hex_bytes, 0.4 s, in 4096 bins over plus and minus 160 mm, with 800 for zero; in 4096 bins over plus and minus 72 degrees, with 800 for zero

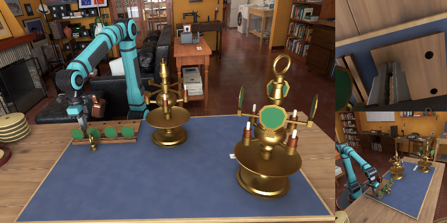R -416 503 845, 0 100 1, 6 -1 100, 7. Base. Camera 1405, -4 47 88, 100 8 0

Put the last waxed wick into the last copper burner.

6937844998037FF999F05800800800
